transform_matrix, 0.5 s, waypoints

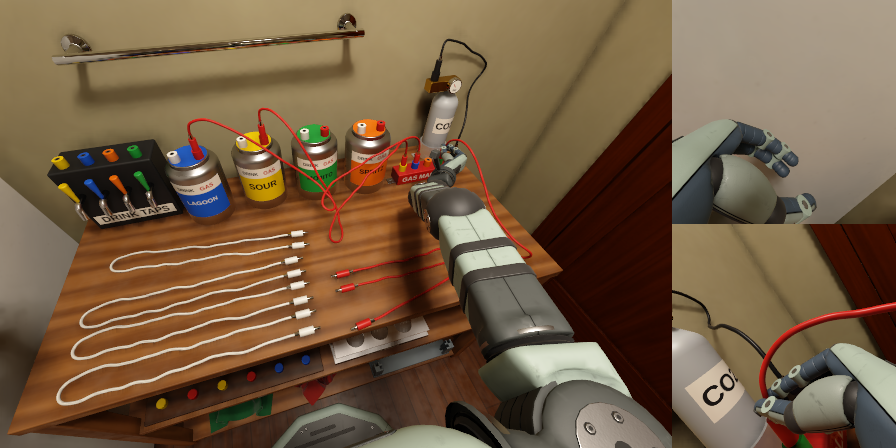R 708 -529 98, 99 -15 -7, -15 -99 5, 0, tips 19 33 105, 18 45 106, 7 45 106, -8 36 47. L 500 505 176, 91 7 -40, 15 -97 19, 27, tips 13 -20 104, 20 -59 105, 5 -59 106, -8 -34 55. Base. Head -16 50. Camera 120 -16 585, 62 -18 -76, -28 -96 0
right matrix: 0.073 -0.148 0.986 0.708 0.044 -0.987 -0.152 -0.529 0.996 0.055 -0.065 0.098; gripper: 0.000; thumb: 0.019 0.033 0.105; index: 0.018 0.045 0.106; middle: 0.007 0.045 0.106; ring: -0.008 0.036 0.047
left matrix: 0.377 0.153 0.913 0.500 0.233 -0.970 0.067 0.505 0.897 0.187 -0.401 0.176; gripper: 0.027; thumb: 0.013 -0.020 0.104; index: 0.020 -0.059 0.105; middle: 0.005 -0.059 0.106; ring: -0.008 -0.034 0.055
base: 0.000 0.000 0.000
head: -0.282 0.872

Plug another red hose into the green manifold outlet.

right matrix: 0.112 -0.146 0.983 0.709 0.020 -0.989 -0.149 -0.528 0.994 0.036 -0.107 0.080; thumb: 0.016 0.060 0.092; index: 0.016 0.029 0.099; middle: 0.004 0.031 0.098; ring: -0.008 0.035 0.048
left matrix: 0.381 0.154 0.912 0.503 0.230 -0.971 0.068 0.503 0.895 0.184 -0.406 0.175; thumb: 0.012 -0.019 0.104; middle: 0.006 -0.060 0.105
